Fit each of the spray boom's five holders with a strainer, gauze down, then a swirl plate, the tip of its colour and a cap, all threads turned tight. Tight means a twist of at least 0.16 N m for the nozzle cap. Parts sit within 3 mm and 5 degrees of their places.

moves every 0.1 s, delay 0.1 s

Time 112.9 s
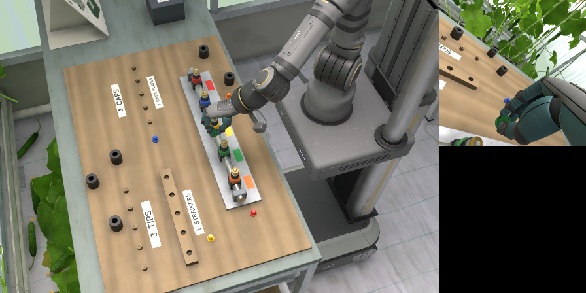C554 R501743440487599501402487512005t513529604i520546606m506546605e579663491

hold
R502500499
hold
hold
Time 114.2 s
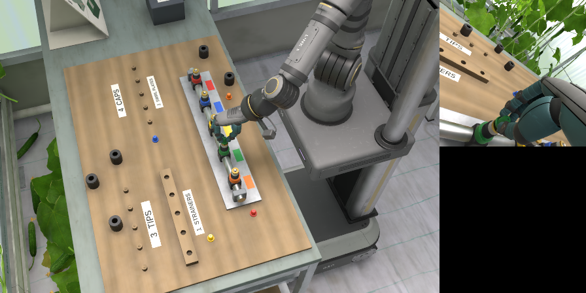C554 R502747440489599499401489513005t513529604i520546606m506546605e578663490

hold
hold
hold
R499500500500499499500t500505499i500498499m500498499
Rt501500500i500499500m500499500
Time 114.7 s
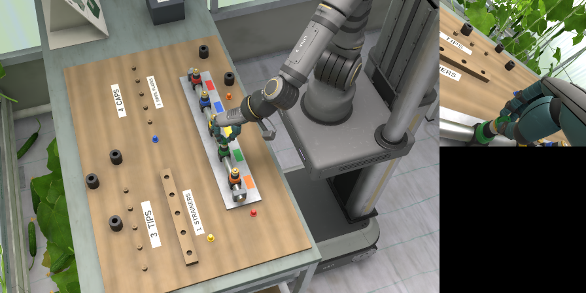C554 R502748440489599499401489512005t513528604i520546606m506546605e578663489

Rt500499500i500501500m500501500
R499499501500499500500t500498500i499502500m500502500
R499494501t500498500i500502500m500503500
R499487501t500497500i500503500m500503500
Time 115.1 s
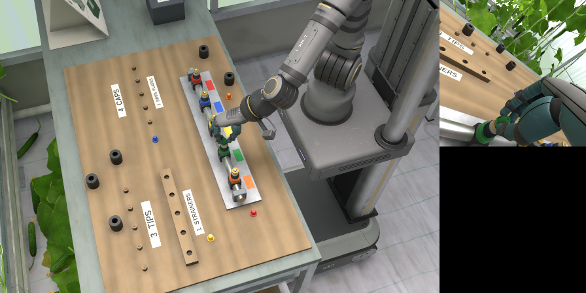C554 R502748440489599499401490511009t513526605i520548606m506548605e578663490

R496479500t500492500i500510500m500510500
R492474499500499500500t500487500i500514499m500515500
R480474496500497500500t500484500i500517500m500518500
R468479494500496500500t500489500i500514500m500514500
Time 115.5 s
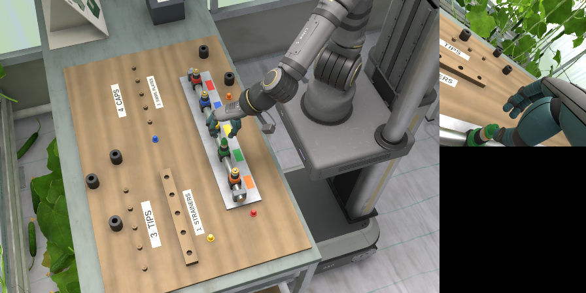C554 R500740439489599498401490510034t513515605i520561605m506562605e579663492

R453487491500494499500i500508500
R441495489500493499500
R434504487501491499500
R431510487501491500500
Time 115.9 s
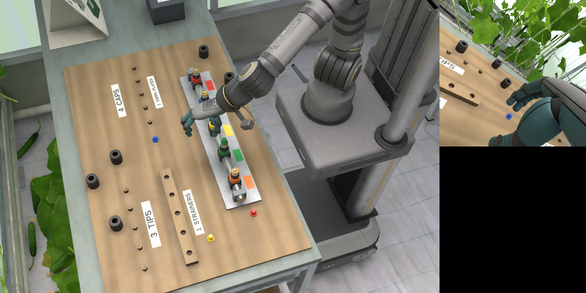C554 R483737435491600498400491503048t513509605i520569606m506570605e571662482

R431515487501490500500
R431517487500489500500
R432520488500489500500
R432522488500489500500
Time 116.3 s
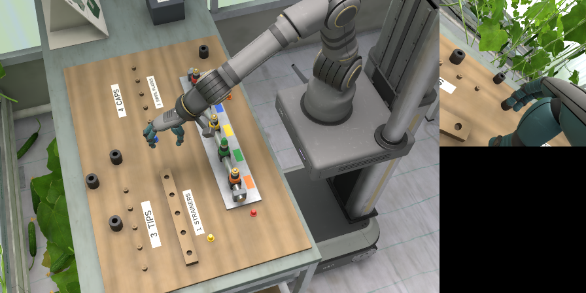C554 R461742430492600499401492490048t513508605i520569606m506570605e556668467

R433525488500489500500
R434526487500489499500
R435528487500490499500
R437528488499491500500
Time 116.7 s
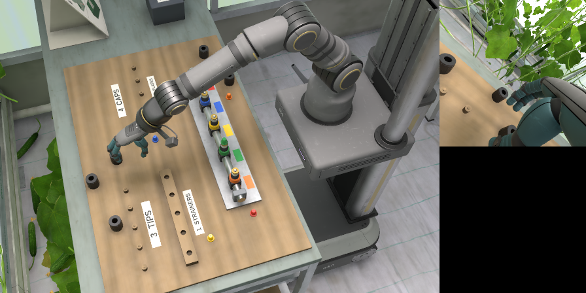C554 R439750425494600499403494478048t513508605i520569606m506570605e535681463

R441528489499492500500
R446526490499493500500
R459522492
R472516495
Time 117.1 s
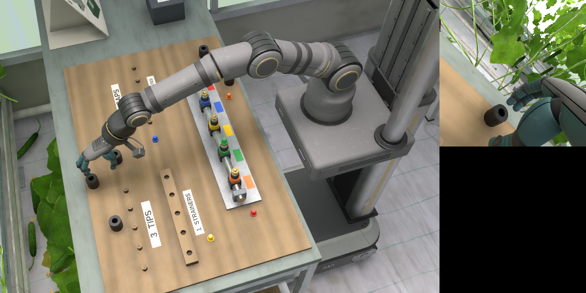C554 R421759421495600499405495470048t513508605i520569606m506570605e519703462

R485509498499499501500
hold
hold
R500500500500500500500
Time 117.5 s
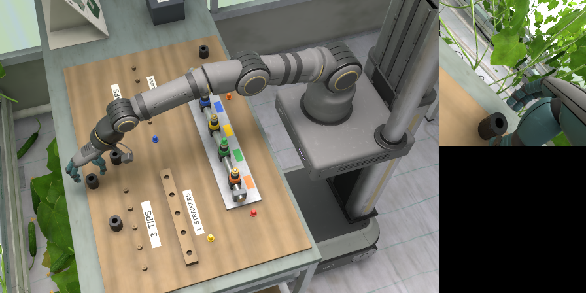C554 R417762421494600498405494469048t513508605i520569606m506570605e516711461

hold
hold
hold
R500503501t500505500i500495500m499495500
R500507501
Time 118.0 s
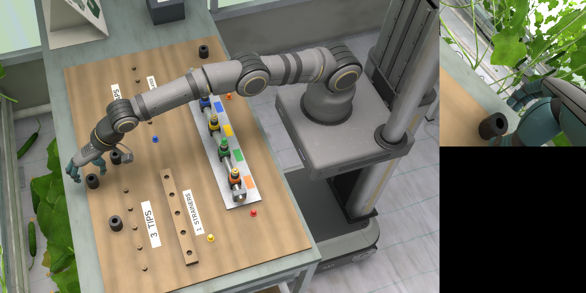C554 R417762421494600498405494469048t513509605i520569606m506570605e516711461

R500511501t500505500i500495500m500495500
R500512501t500504500i500494500m500495500
R500510500t500504500i500494500m500495500
R500507500t500504500i500494500m500495500
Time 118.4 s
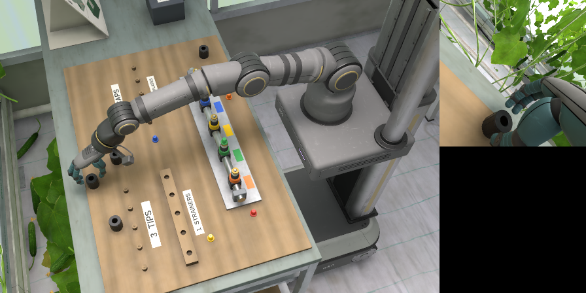C554 R417765421494600498405494469036t513514605i520562606m505563605e516712461

Rt500504500i500494500m500495500
Rt500505500i500494500m500495500
Rt499505500i500494500m500495500
R500499501t499500500i500499500m500495500
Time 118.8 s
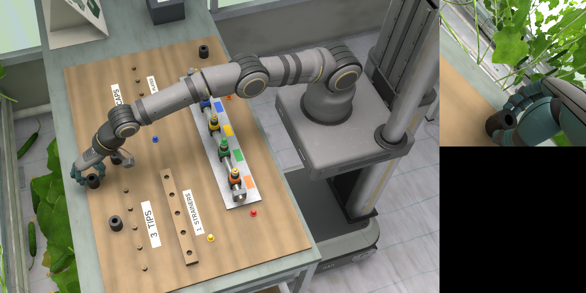C554 R417767421494600498405494469026t513518605i520556606m505557605e516713461

R500495501500499500500m500495500
R502489501500498500500t501506499i499496499m500499500
R509481503500492500500t501512498i499493499m500499499
R520475505500484500500
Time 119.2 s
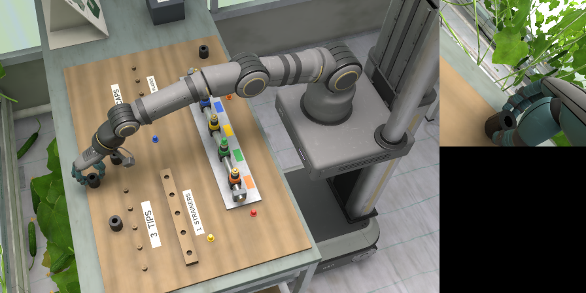C554 R418764421494600498406494467024t512518605i520555606m505555606e516710462

R534470509500472500500i499494498m500497498
R547466511500460500500i499493498
R555465511500449500500t502511497m500496498
R559465511500442500500t502513497i499493498
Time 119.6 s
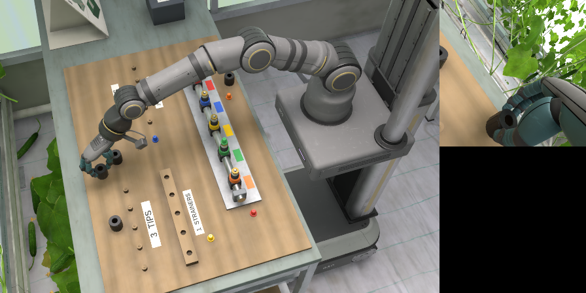C554 R428755424495600497421494439023t512519605i520555606m505555605e521693476

R559467511500437500500i499492498m500496499
R558470512499435500500
R556473513499434499500
R556477513499434499500
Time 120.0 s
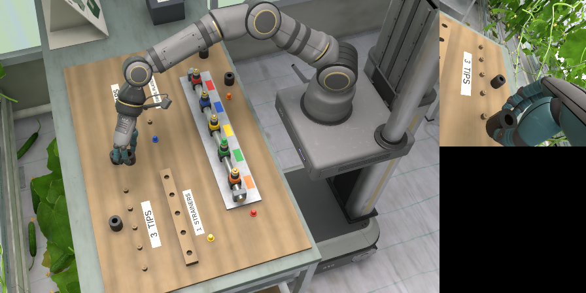C554 R450744428498600495488494401023t513519605i521555606m505555605e522691489

R556480513500434498500
R558482513500434498500
R560484513500434499500
R562487514500435499500
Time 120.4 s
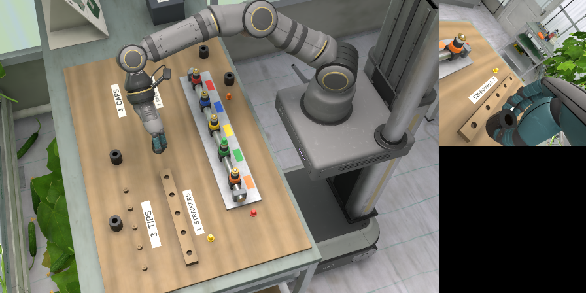C554 R467738431502600495552495415023t513519605i521555606m505555605e520693488

R565490514501437499500
R565495514501441499500
R562501514501449498500
R556507513501459498500
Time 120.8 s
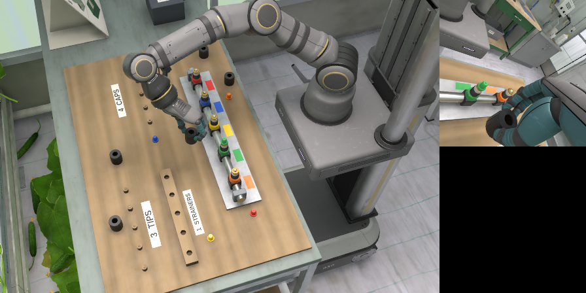C554 R491736437504600498597495475023t513519605i521555606m505555605e525687488

R542510510501471499500
R529509507501481499500
R515506504
hold
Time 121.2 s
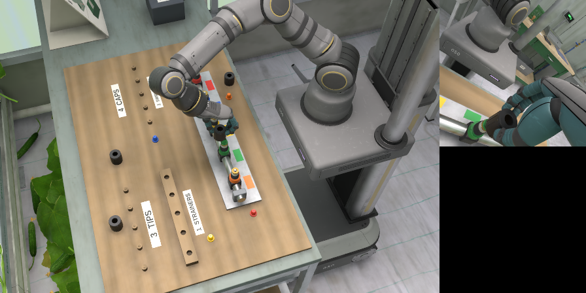C554 R502738439505600500600495502023t513519605i521555606m505555605e529683490

hold
hold
R500503500501500500500
R500506499502500499500
R500511499
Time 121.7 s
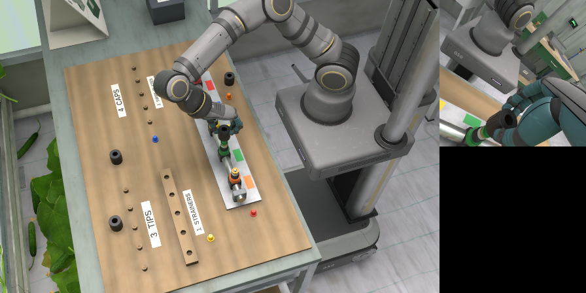C554 R503739440506600501600494503023t513519605i521555606m505555605e529683489

R500515499
R500517500
R500517501
R500515501
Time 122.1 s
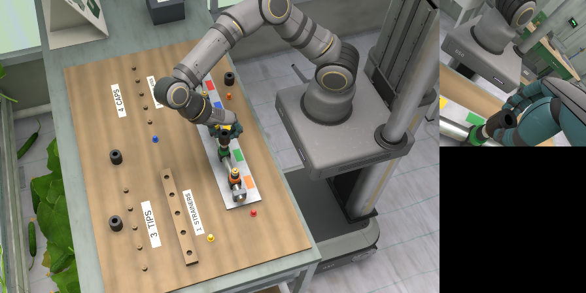C554 R503744439507600502600493503023t513519605i521555606m505555605e527685489

R500512500
R499509500
R499506500500500501500
hold
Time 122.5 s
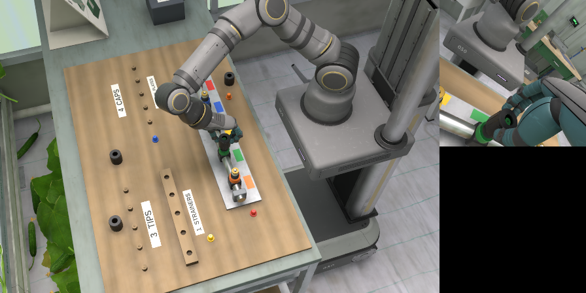C554 R503749439507600502600493503023t513519605i521555606m505555605e526686489

hold
Rt503512497i498491497
hold
hold
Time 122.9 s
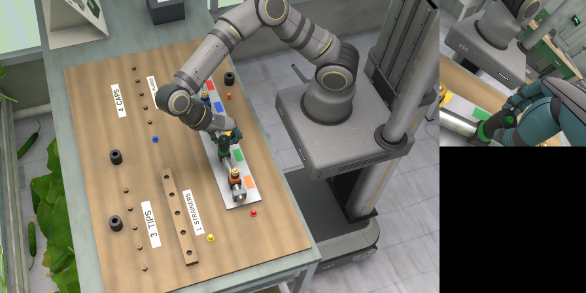C554 R503749439506600502600494503023t513519605i521554606m505555605e526686489

hold
hold
R500499501
hold
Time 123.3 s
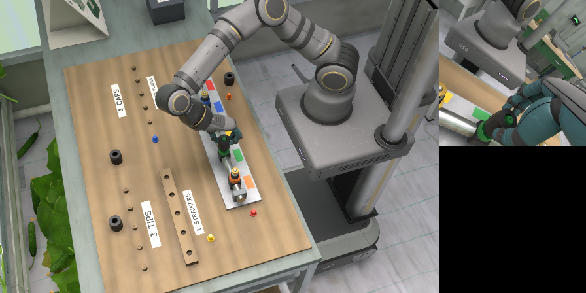C554 R503749439506600502600494503023t514519605i521554606m505555605e526686489

Rt500512498
hold
hold
Rt501516496i498490497m500495498e495507507
